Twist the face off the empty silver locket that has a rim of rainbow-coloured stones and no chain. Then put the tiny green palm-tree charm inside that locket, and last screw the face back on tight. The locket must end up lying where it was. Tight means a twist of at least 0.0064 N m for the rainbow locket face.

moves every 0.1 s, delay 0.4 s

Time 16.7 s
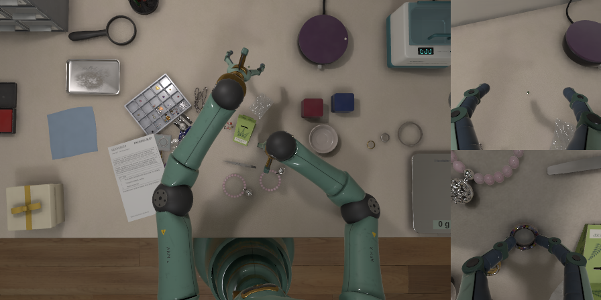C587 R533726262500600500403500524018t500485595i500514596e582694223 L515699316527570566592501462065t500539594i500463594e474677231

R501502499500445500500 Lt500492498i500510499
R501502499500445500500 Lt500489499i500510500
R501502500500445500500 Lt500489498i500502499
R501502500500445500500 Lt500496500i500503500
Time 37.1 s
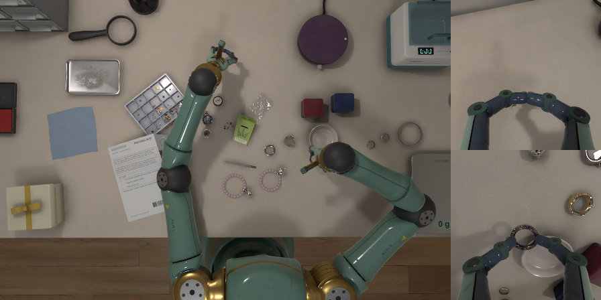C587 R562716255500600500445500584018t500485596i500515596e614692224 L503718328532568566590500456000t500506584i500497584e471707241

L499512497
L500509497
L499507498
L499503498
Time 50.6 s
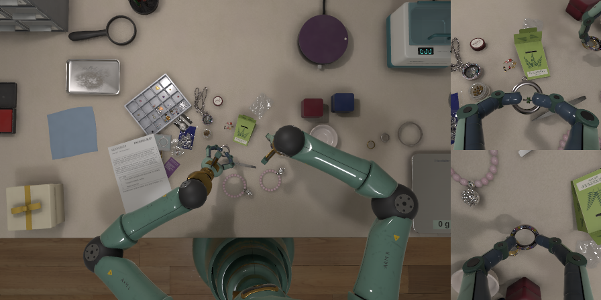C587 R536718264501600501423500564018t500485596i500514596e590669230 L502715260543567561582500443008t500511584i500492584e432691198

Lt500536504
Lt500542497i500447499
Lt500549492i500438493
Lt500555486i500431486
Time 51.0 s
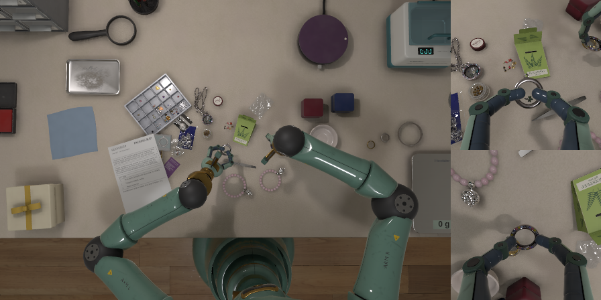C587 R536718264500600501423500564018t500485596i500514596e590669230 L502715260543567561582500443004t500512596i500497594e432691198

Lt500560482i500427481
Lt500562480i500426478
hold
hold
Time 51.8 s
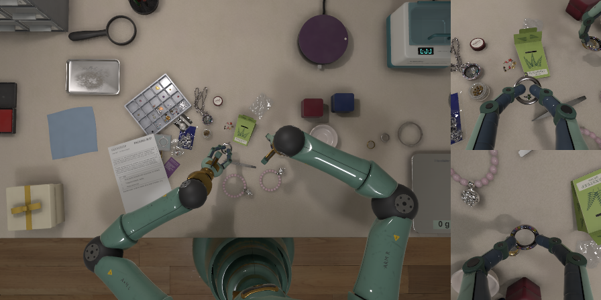C587 R536718264500600501423500564018t500485596i500514596e590669230 L502715260543567561582500443003t500509598i500495598e432691198

Lt500565479
hold
hold
hold
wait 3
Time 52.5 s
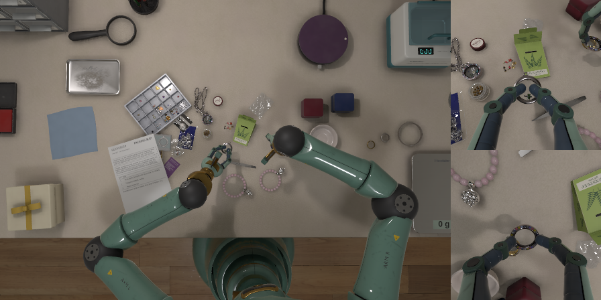C587 R536718264500600501423500564018t500485596i500514596e590669230 L502715260543567561582500443003t500509600i500495600e432691198

Lt500565479
hold
hold
hold
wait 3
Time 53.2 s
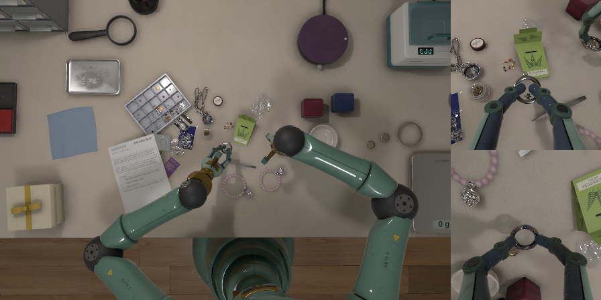C587 R536718264500600501423500564018t500485596i500514596e590669230 L502715260543567561582500443003t500508600i500495600e432691198

hold
hold
hold
hold
hold
Lt500565478
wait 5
Lt500565478
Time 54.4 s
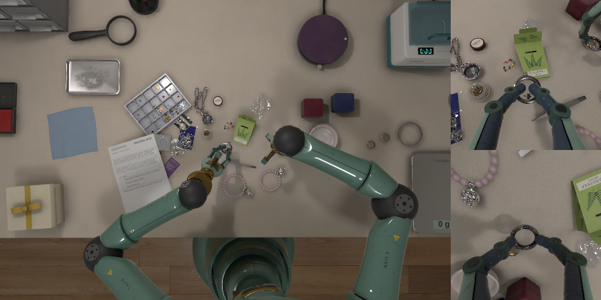C587 R536718264500600501423500564018t500485596i500514596e590669230 L502715260543567561582500443002t500508601i500495600e432691198

hold
hold
Lt500565479
hold
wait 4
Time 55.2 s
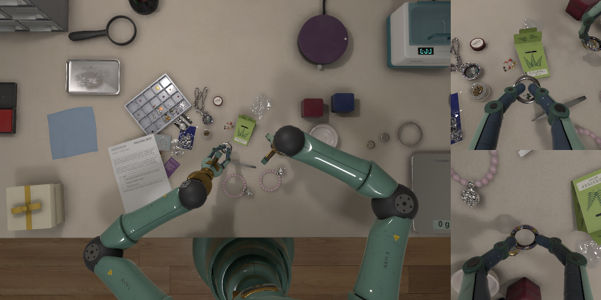C587 R536718264500600501423500564018t500485596i500514596e590669230 L502715260543567561582500443002t500507600i500494600e432691198

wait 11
Lt500566479
hold
hold
hold
L493503497497500499500
L485508496493500498500
L480512495491500498500
L479515495491501498500t500566478
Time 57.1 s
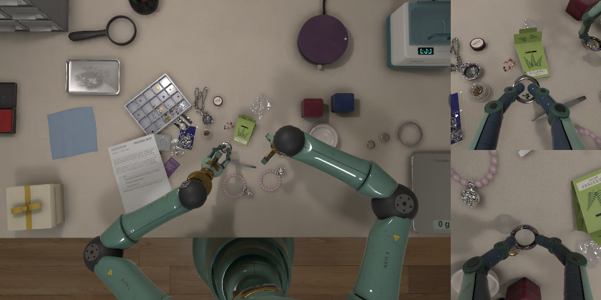C587 R536718264500600501423500564018t500485596i500514596e590669230 L502715260543567561582500443002t500507600i500494601e432691198

L484517496492501498500
L491516497494500499500
L496513498496500500500
L499509499t500566478
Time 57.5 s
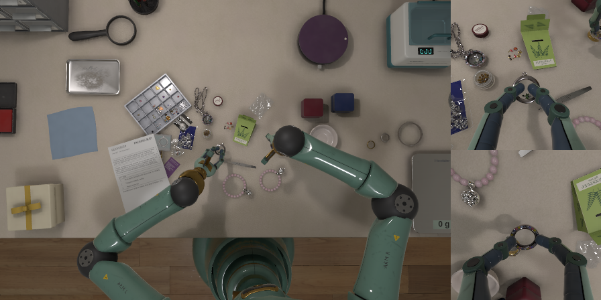C587 R536718264500600501423500564018t500485596i500514596e590669230 L496719259545572554582492443002t500507600i500494601e428688194

L501506499500500500500
L501504499
L501504499
Lt500505496
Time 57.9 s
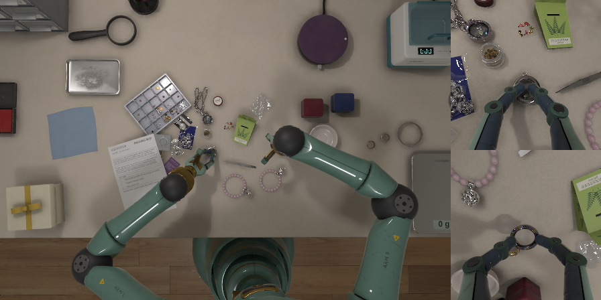C587 R536718264501600501423500564018t500485596i500514596e590669230 L492726258546575548581486444002t500507601i500494601e428688193

L501500499t500484511i500491490
Lt500481513i500512510
Lt500488507i500521516
Li500521515
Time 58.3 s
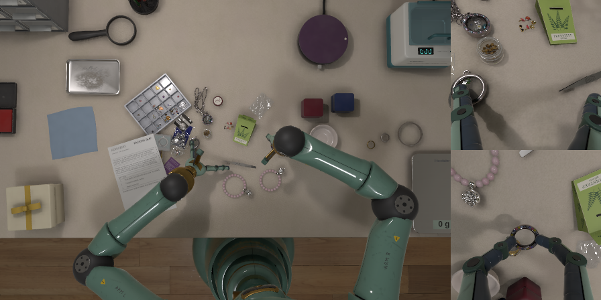C587 R536718264500600501423500564018t500485596i500514596e589669230 L492727258546575548581486444083t500570582i500430583e428689193

L503499498499500499500i500517509
L507499496498500498500i500516507
L512500494498500497500i500516505
L516500492498500496500i500516504
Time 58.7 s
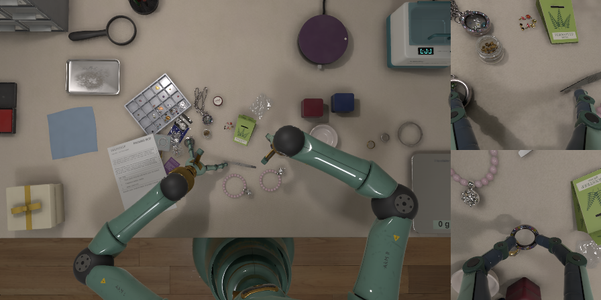C587 R536718264500600501423500564018t500485596i500514596e590669230 L492727258546575548581486444083t500551596i500438590e428689192

L518500490497500496500i500515503
L520500489496501496500
L520500489496501496500i500514504
L519500489497500496500i500514504e506506505
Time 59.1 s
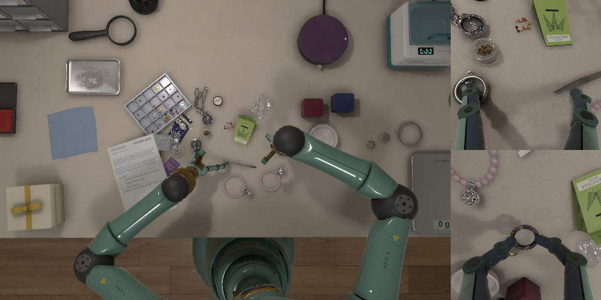C587 R536718264501600501423500564018t500485596i500514596e589669230 L495726257547574548581485444083t500550596i500444594e429690193

L518500490497500496500i500514505
L517501491
L514501492i500513505
L513502492i500512505
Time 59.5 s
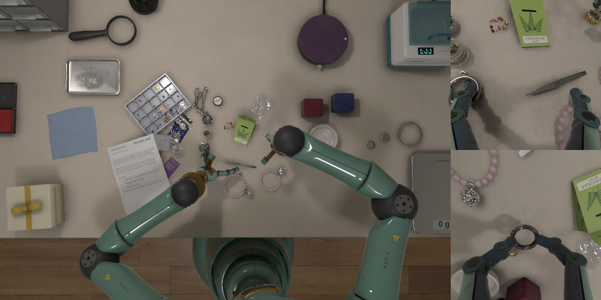C587 R536718264501600501423500564018t500485596i500514596e589669230 L502725253550574545580479444083t500550596i500448594e431692195

L511502494i500512505
L509502495
L507503496
L504503497i500511504
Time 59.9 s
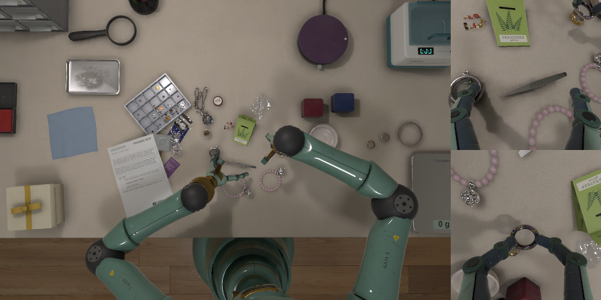C587 R536718264501600501423500564018t500485596i500514596e590669230 L508725250552573544580477444083t500550596i500452596e433695196

hold
Li500511504
hold
L502502498
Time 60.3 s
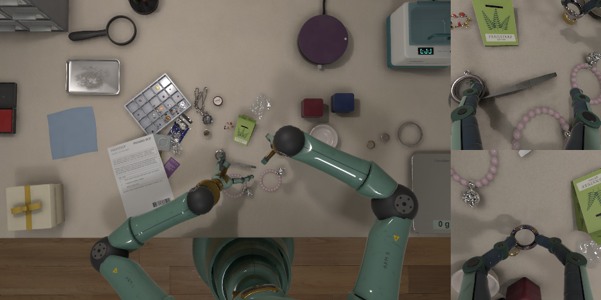C587 R536718264501600501423500564018t500485596i500514596e589669230 L510725249552573545580477444083t500550596i500452597e435696197

L502500499
L498499499i500510503
L493499498
L488499497i500504501
L484500496i500500499
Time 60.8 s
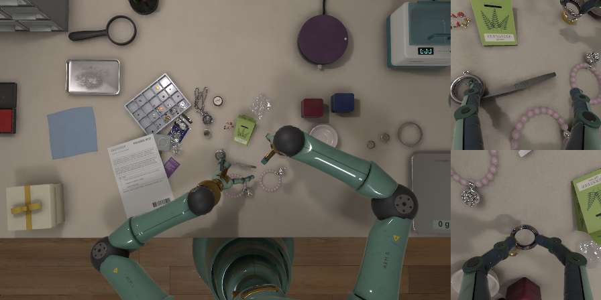C587 R536718264501600501423500564018t500485596i500514596e589669230 L511724249552573544580477444083t500550596i500453598e435696197

L484500496i500496498
L486500496i500494498
L489500497i500492497
L491500498i500492497
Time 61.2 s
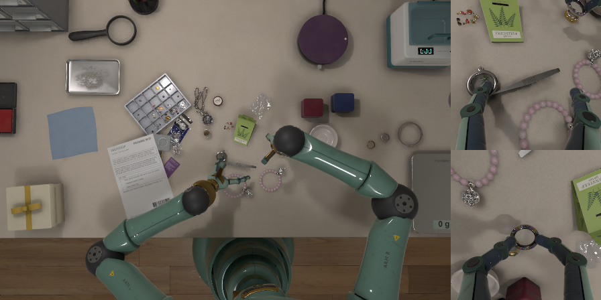C587 R536718264500600501423500564018t500485596i500514596e590669230 L506724248552573544580476444078t500550596i500461600e431693194

L495498499i500491497
L499496499i500492497
L501490499i500496499
L501482499i500499500
